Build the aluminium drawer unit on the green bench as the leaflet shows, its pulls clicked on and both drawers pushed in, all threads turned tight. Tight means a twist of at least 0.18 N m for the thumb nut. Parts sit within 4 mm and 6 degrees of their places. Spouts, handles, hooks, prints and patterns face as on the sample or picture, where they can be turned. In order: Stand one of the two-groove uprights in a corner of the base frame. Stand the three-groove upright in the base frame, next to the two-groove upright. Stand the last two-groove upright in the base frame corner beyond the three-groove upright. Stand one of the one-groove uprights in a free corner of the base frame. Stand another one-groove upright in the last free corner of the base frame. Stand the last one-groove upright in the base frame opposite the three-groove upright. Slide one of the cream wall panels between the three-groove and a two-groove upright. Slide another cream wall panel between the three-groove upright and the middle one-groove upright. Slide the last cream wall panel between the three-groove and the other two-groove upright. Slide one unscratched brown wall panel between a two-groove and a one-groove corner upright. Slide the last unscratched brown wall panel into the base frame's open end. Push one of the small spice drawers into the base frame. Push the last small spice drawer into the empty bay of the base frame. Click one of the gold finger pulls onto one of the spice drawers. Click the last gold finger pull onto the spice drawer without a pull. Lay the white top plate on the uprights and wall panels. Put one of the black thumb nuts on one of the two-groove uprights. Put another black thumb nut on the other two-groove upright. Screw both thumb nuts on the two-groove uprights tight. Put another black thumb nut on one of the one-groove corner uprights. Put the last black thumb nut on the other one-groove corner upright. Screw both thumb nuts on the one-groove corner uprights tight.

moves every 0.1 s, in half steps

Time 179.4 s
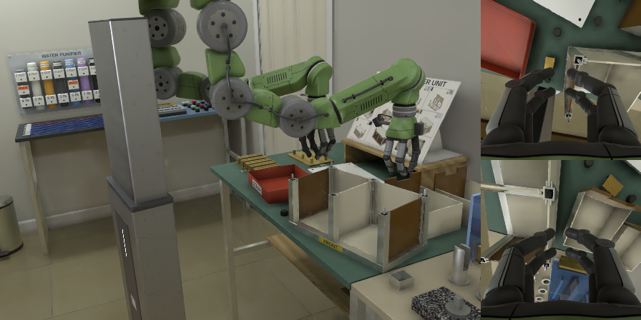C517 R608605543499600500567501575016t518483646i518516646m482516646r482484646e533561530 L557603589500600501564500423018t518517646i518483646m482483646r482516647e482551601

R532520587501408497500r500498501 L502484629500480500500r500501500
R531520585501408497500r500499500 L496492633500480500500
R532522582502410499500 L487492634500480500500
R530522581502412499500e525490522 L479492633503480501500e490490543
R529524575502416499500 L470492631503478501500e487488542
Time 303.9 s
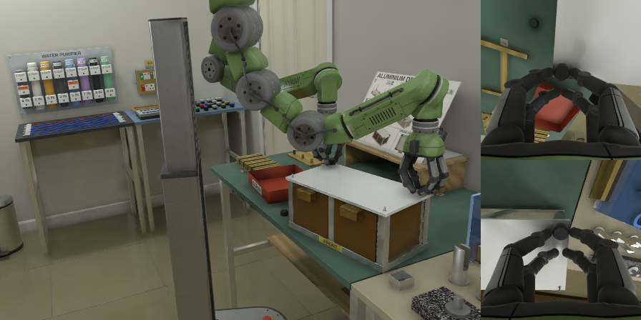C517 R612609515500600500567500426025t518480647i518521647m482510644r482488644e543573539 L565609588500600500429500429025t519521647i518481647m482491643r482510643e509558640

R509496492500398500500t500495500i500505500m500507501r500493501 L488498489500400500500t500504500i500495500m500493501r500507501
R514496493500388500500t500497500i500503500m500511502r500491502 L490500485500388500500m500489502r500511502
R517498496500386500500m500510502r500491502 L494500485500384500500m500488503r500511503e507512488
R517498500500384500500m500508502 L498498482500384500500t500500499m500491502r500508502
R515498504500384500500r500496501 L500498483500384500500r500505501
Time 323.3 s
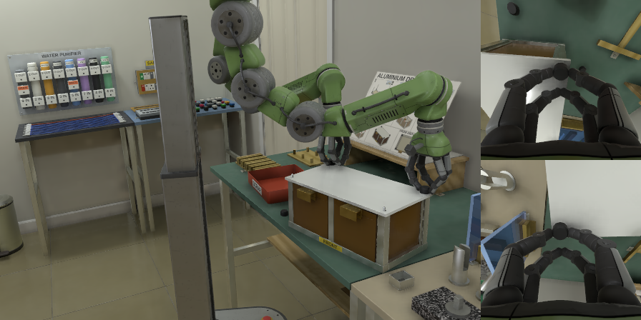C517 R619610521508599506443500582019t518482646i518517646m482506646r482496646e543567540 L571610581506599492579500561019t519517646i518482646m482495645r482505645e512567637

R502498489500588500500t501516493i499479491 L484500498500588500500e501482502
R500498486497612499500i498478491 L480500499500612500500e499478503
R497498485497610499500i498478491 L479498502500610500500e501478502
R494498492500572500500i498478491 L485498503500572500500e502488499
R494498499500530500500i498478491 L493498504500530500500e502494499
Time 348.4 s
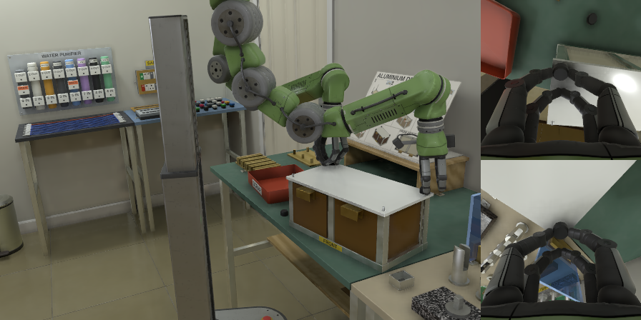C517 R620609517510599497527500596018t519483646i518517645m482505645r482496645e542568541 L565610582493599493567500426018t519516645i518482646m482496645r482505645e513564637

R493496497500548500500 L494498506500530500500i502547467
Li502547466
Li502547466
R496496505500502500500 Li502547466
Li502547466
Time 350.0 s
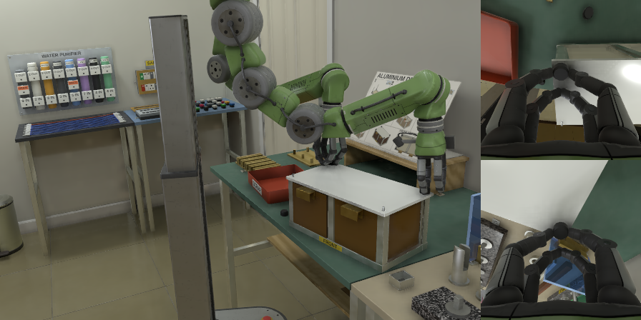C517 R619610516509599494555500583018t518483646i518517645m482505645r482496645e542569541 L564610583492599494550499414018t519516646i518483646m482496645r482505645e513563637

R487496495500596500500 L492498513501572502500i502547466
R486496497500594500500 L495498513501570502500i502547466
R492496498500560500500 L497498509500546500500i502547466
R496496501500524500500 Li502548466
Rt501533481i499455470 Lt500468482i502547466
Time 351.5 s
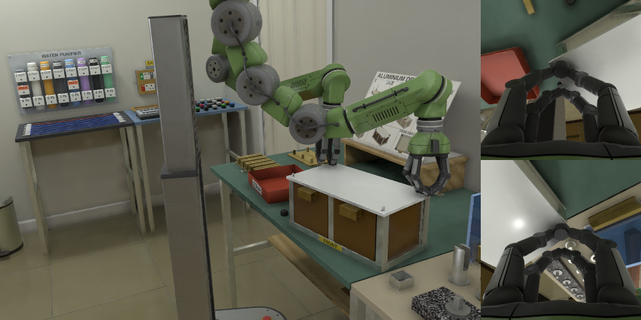C517 R615610514499599489600500493018t517483645i518517645m482505645r482496645e544569542 L563610585489599500508500400018t519516645i518482646m482496645r482505645e513559636

Ri498455469 Li502548464
Ri498455469 Li502548464
Ri498455469 L501498502499498498500t499475488i502539476m500534475r500466476
Ri498455469 L503496501499478498500t500491497i501515495m500513494r500487494
Ri498455469 L504496499499460498500t500501500i500499500m500500501r500500501
Ri497455469 L503494501499466498500t501501500m500499500r500501500
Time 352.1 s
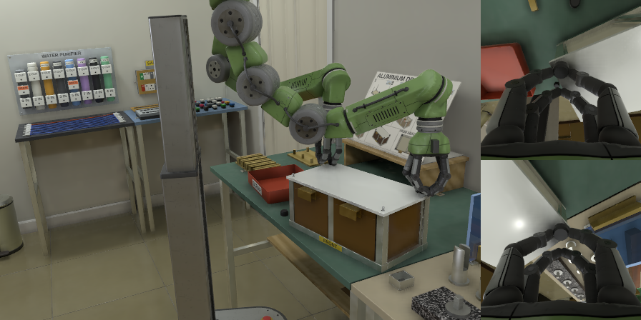C517 R615610514499599489600500493018t517483645i518517645m482505645r482496645e544569542 L564610584489599498518500402019t518517646i518482646m482495646r482506645e513560636

Ri497455469 Lt501501499i500498500m500499499r500501499
Ri497455469 L498496504t500501499i500498500m500499499r500501499
Ri497455469 L497496502t500504500i500495500m500494500r500507500
Ri497455469 Lt500507500i500494500m500486500r500514501
Ri497455469 Li500497500m500485500r500513501
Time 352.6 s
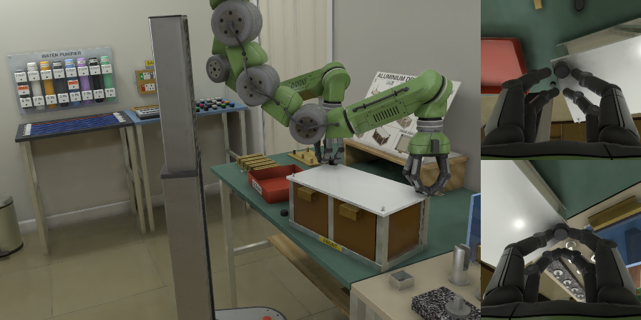C517 R615610514499599489600500493018t517483645i518517645m482505645r482496645e544569542 L564609584490599497528500404032t519524646i518476647m482488646r482514646e513561636

Ri497455469 L497502502t500502501i500499500r500509501
Ri497455469 Lt500498501i500502500m500495501
Ri497455469 L499502503t500496500r500501500
Ri496455469 Li500504499m500504499r500495499
Ri496455469 Lt500493498i500512497m500513497r500487497
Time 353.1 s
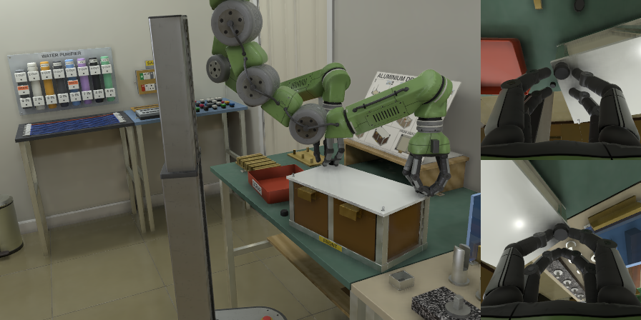C517 R615610514499599489600500493018t517483645i518517645m482505645r482496645e544569542 L564609584490599497528500404031t519524647i518477646m482478647r482521646e513561636

Ri496455469 L497500502t500495500i500504500m500504500r500496500
Ri496455469 Li500503501m500503501r500497501
Ri496455469 Lt500502501i500497501m500502502r500499502
Ri496455469 Lr500497500
Ri496455469 Lm500505500r500495500
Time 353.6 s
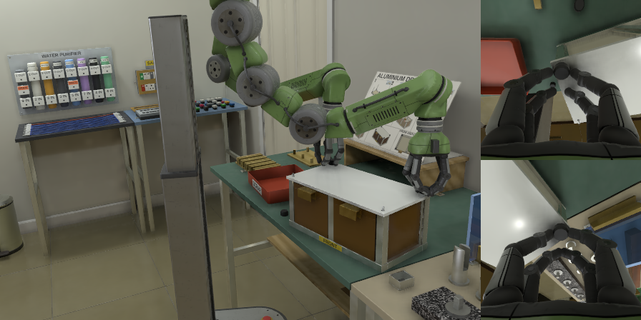C517 R615610514499599489600500493018t517483645i518517645m482505645r482496645e544569542 L564609584490599497528500404026t519521647i518480647m482486647r482514647e513561636

Rt502533481i496455469 Lm500506500r500495500
Ri495455469 Lm500506500r500495500
Ri495455469 Lm500506500r500495500
Ri495455469 Lm500505500r500495500
Ri495455469 Lt500495499i500507498m500506497r500494498
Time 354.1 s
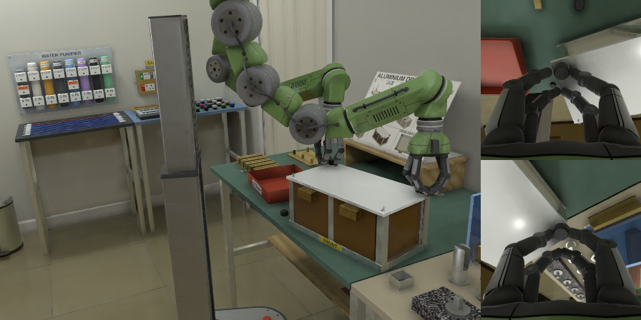C517 R615610514499599489600500493018t518483645i518517645m482505645r482496645e544569542 L564609584490599497528500404027t519521647i518479647m482493647r482508647e513561636

Ri495455469 Lt500489497i500516495m500515492r500486493
Ri495455469 Lt500483494i500523491m500522487r500478488
Ri495455469 Li500522491m500522487r500478487
Ri495455469 Lt500484494i500522491m500522488
Ri495455469
Ri495455469 Lr500479488
Ri495455469
Ri495455469 L498498504500506500500t500481491i500527487m500527483r500474484
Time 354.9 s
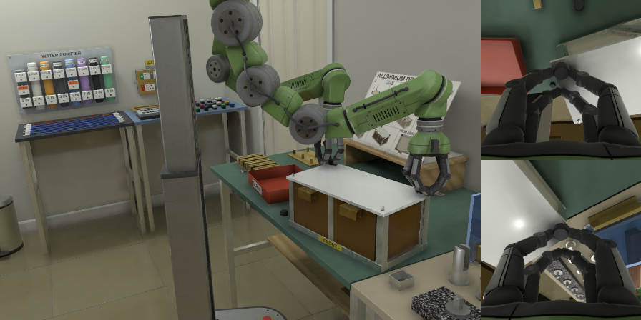C517 R615610514499599489600500493018t518483645i518517645m482505645r482496645e544569542 L564610584490599497528500404020t519518646i518483646m482495646r482505646e513561636

Ri494455469 L496500508500538500500t500470484i500540475m500539470r500462471
Ri494455469 L496500512500568500500t499466480i500545469m500544463r500457464
Ri494455469 L496498512500556500500i500546468m500544462r500457463
Ri494455469
Ri494455469 Li500545469m500543463
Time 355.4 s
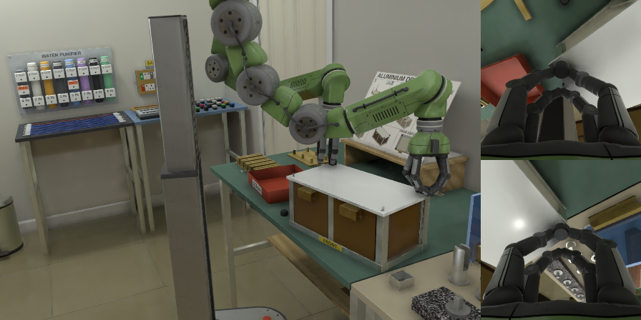C517 R615610514499599489600500493018t518484645i518517645m482505645r482496645e544569542 L563610586489599500494500400017t519517645i518484645m482496645r482505645e513559637

Ri494455469
Rt501525487i495463478m500466476r500534475 Lt499474487i500536479m500535474r500465475
R498494504t500509497i498486495m500487494r500513494 Lt500491496i500514495m500514493r500486493
Rt500499500i500500501m500500501r500500501 L501496502t500501500i500500501m500500501r500500501
R497492502t500499500i500501500m500501500r500499500 Lt500501500i500499500m500499500r500501500
R497492502t501499499i500501499m500501499r500499499 L499494503t500501500i500498500m500499500r500501500
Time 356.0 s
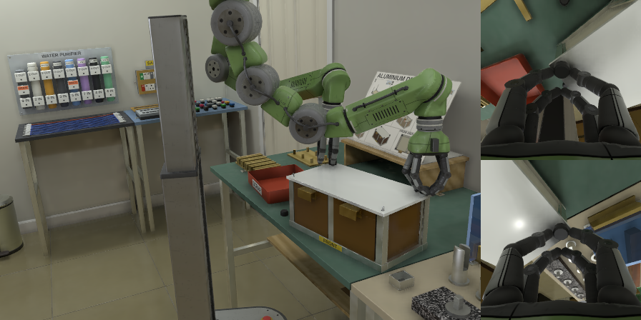C517 R615609514499599489600500493023t517481646i518520646m482508646r482494646e544569542 L564609586489599500494500400023t519520646i518481646m482494647r482508647e513558636

R494484499502502499500t500499499i500501499m500501499r500499499 L499486503500498500500t500501500m500499499r500501499
R489474495t500495500i500505500m500507500r500494500 L498476501502494499500t500504499i500495499m500494499r500506499
R471464486502500499500t500493501i500508501m500515501r500485501 L496468505502480499500t499509500i500492500m500485500r500515500
R449458474504500499500t501495501i500505501m500515501r500484501 L494466509503462498500t499507501i500494501m500483501r500515501
R422458459507500500500t501499501i500501501 L492474513506440498500t499502501i500498501
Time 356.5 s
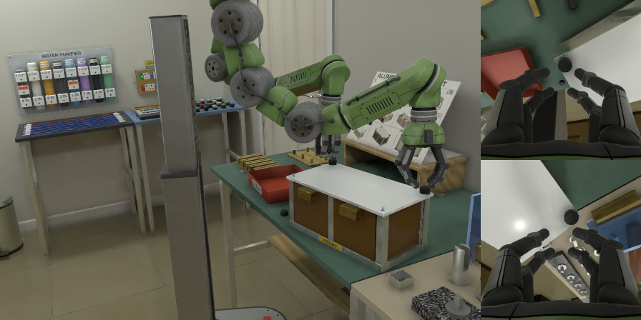C517 R610602511500600491600499492035t518475646i518526646m482520646r482482646e541567540 L564604586490600500508501400037t519528646i518475646m482482646r482519646e513556637

R402462448510500500500r500494500 L490482514508424497500t500498500r500505500
R397472444510502500500r500497500 L490492514508414497500t500496500
R405478448508502502500i500499500 L491496516508410497500
R427484460506500501500m500501500 L492500517507410500500r500501500
R450490473504500502500 L492500517507410500500
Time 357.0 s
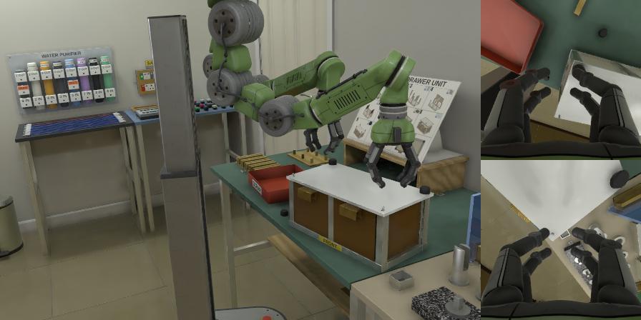C517 R586595497501600499600499491034t519475647i518525647m482525646r482475646e526562538 L562601590492600500579506439033t518524647i518475647m482475647r482524647e511560639

R475496488 L492502517508408497500
R491498497501500502500 L492500517508408497500
L491500516506408498500
R497498502 L491498516506408498500
L490500517506408498500
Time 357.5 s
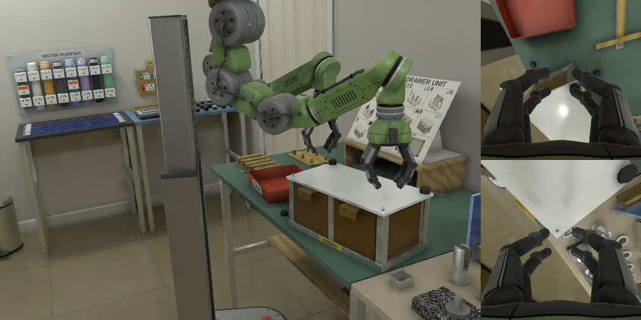C517 R584595496500600500600500491034t519475647i518525647m482525646r482475646e525560537 L560601594494600500598506517033t518524647i518475647m482475647r482525647e508564641

L490500517505408497500
L491500518505408497500
L492500517503408498500
L491500516503408498500
L491500516504412499500
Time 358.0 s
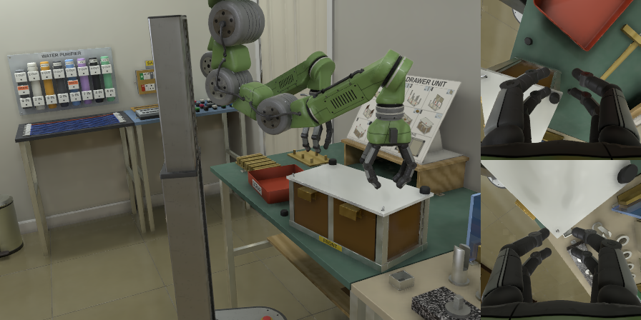C517 R584595496500600500600500491034t519475647i518525647m482525646r482475646e525560537 L558602598496600500554502584033t518524647i518475647m482475647r482525647e505565644

L493500514504424499500
L493500512502438499500
L494500509502460499500
L496498505500478500500
L497498502500490500500
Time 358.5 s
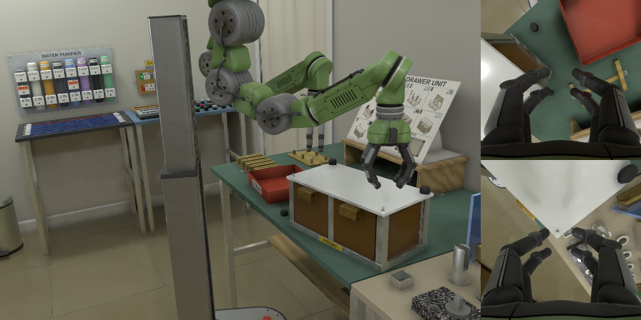C517 R584595496500600500600500491034t519475647i518525647m482525646r482475646e525560537 L558602600497600500517500598033t518524647i518475647m482475647r482525647e503565646

hold
L498500501
hold
B499500500
B493495500
B481486501
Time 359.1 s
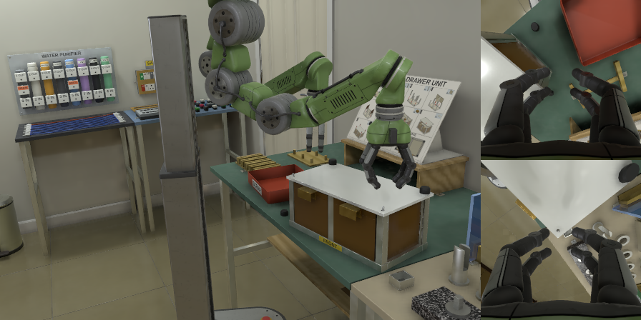C517 R584595496500600500600500491034t519475647i518525647m482525646r482475646e524560537 L557602600497600500516500599033t518524647i518475647m482475647r482525647e503565645

B468476501
B459470501
B456467500
B459469500
B468475500
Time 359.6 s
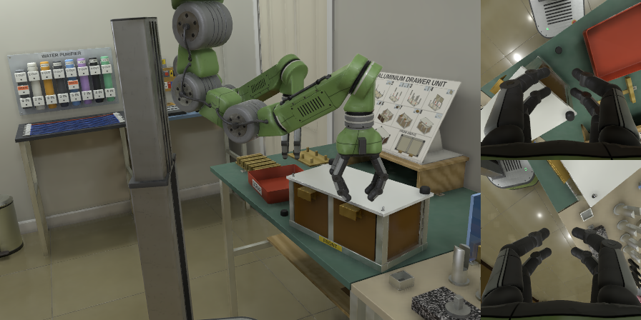C517 R561595478501600500600499491034t519475647i518525647m482525646r482475646e505560521 L534601581498600501516500599033t518524647i518475647m482475647r482525647e484565630

B480485501
hold
hold
hold
hold
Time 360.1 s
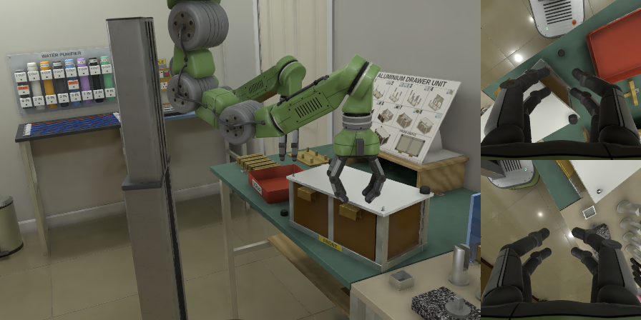C517 R562595478500600499600500492034t519475647i518525647m482525646r482475646e501560518 L535602581496600500515501599033t518524647i518475647m482475647r482525647e479566626

hold
hold
hold
hold
hold
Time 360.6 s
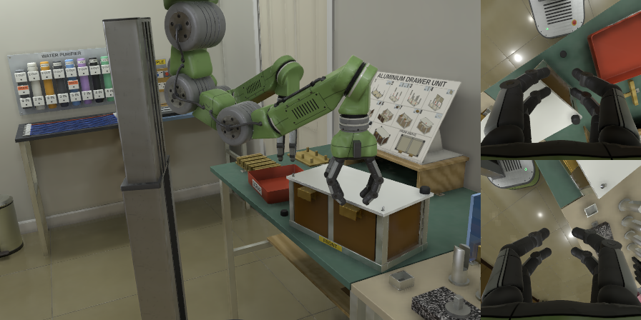C517 R560595476500600500600500492034t519475647i518525647m482525646r482475646e501560517 L533602579497600500515500599033t518524647i518475647m482475647r482525647e479565626

hold
L499504506500490500500
L495506503502478499500
L492512506502460499500e493506507
L491518508501442497500e486504512
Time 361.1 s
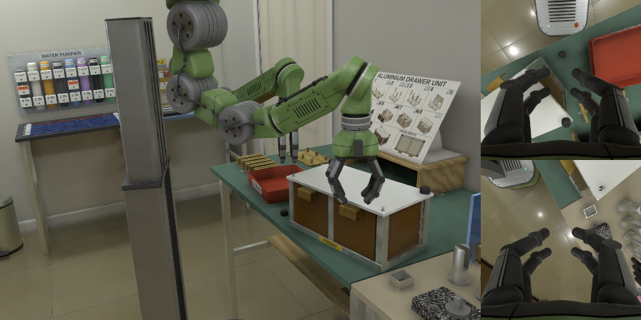C517 R560595477500600500600500492034t519475647i518525647m482525646r482475646e501560517 L533604581497600500495499600033t518524647i518475647m482475647r482525647e478566626

L492526513501424497500e483508514
L492530517501412497500e481508515
R499498503 L492530520501408497500e481508515
L492532517501410497500
L491538516501418497500
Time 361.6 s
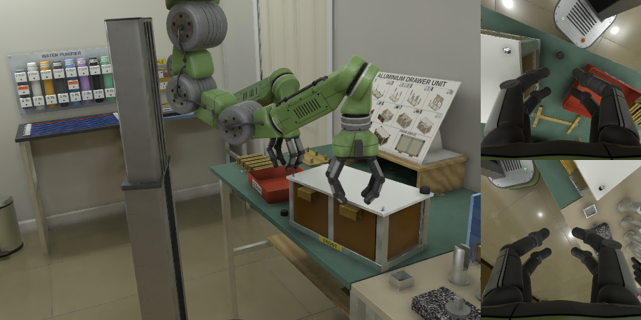C517 R560595477500600500600500492034t519475647i518525647m482525646r482475646e501560517 L532612584499600500427499568033t518524647i518475647m482475647r482525647e474569630

L492546513501430497500
L494560509500450500500
L496574505500468500500
L498584504499484498500
L497588502
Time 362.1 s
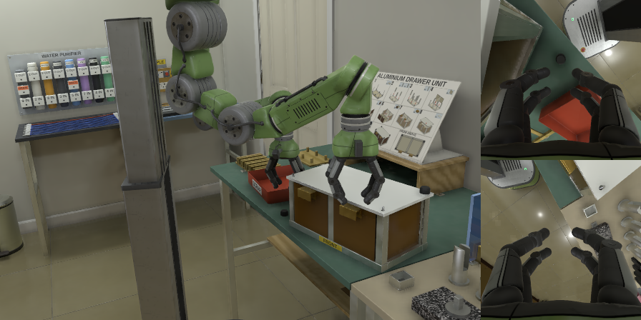C517 R560595476500600500600500492034t519475647i518525647m482525646r482475646e501560517 L531630586500600500409500540033t518524647i518475647m482475647r482525647e471578632

L497578502
L497562502
L497540502
L498524501
hold
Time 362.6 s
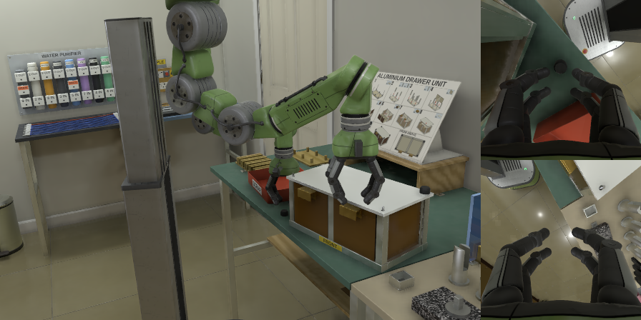C517 R560595476500600500600500492034t519475647i518525647m482525646r482475646e501560517 L531643586500600500409500541033t518524647i518475647m482475647r482525647e470582633

hold
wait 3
L497500499
hold
hold
hold
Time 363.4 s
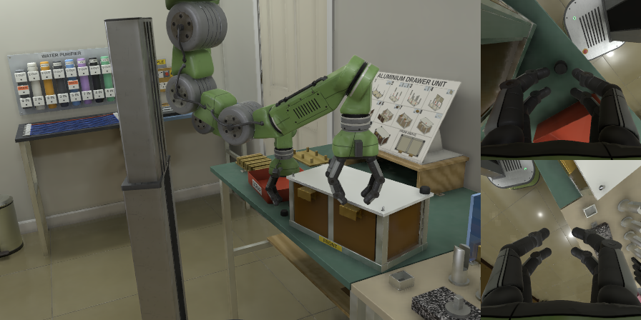C517 R560595476500600500600500492034t519475647i518525647m482525646r482475646e501560517 L531643585500600500409500541033t518524647i518475647m482475647r482525647e470582633

L499504503
L499510503
L499518503
L501522504500502500500
L501524504
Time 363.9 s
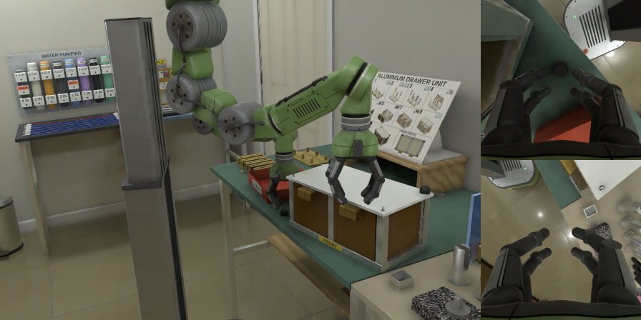C517 R560595476500600500600500492034t519475647i518525647m482525646r482475646e501560517 L531646586500600500409500541033t518524647i518475647m482475647r482525647e470582633

L499522503
L498520501
R499498503500498500500 L498514501500498500500t500497500i500503500m500504500r500497500
R504500509500490500500 L497504502500492500500t500495500i500505500m500506500r500495500
R515500519500478500500e506494506 L493502504500486500500t500495500i500505500
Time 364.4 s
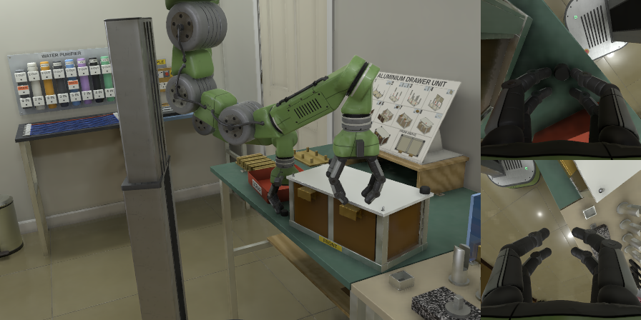C517 R561595477500600500600500496034t519475647i518525647m482525646r482475646e501560517 L531650586500600500408500538026t518521647i518478647m482479647r482522647e470583633

R531502535500460500500e509482510 L493502504500482500500t500495500i500505500m500506500r500495500e497500502
R544504550500442500500e513476515 L492502503500480500500t500496500i500505500m500505500r500495500e498504501
R555510567500424500500e520482518 L494502502498480501500t500493498i500510497m500510497r500491497e498504501
R561508577499414498500e527490518 L495502503498482501500t500481491i500528487m500526487r500475488
R562508584501410497500e526492521 L496492505500488500500t500473486i500538478m500534479r500466480
